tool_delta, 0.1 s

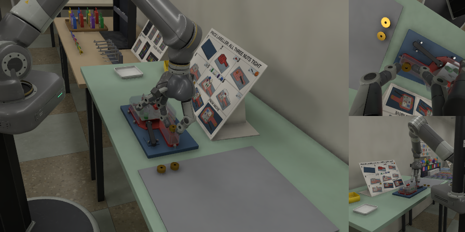R 42 504 802, 0 100 0, -73 0 68, 25, tips 0 -27 176, 30 126 155, 0 22 178, -30 126 156. Base. Camera 1450, 5 51 86, 100 -9 0

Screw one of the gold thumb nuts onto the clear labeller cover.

R501500498500500464509t500496500i500499501m500505500r500500500 B500500500
